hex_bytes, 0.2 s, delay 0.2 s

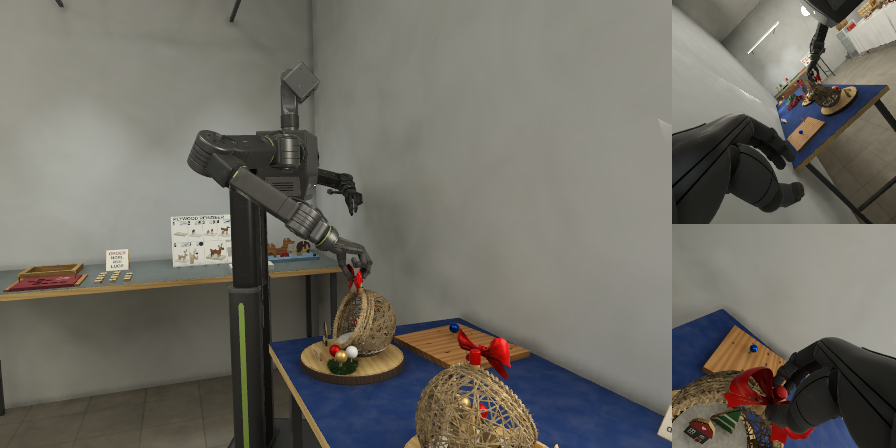R 49 248 1164, 24 97 9, 92 -26 28, 16, tips 12 25 104, 20 53 105, 5 54 105, -8 35 52, -18 33 47. L 67 145 1967, 10 91 -41, -23 42 88, 22, tips 12 -22 104, 20 -56 106, 5 -57 105, -8 -34 56, -18 -33 50. Base. Camera 473, 0 10 100, 100 2 0

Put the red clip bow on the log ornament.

806808818800800800FBC800800800800800800800800800800800800800800800800800800800800800B97800800800800800800800800800800800800800800800800800800
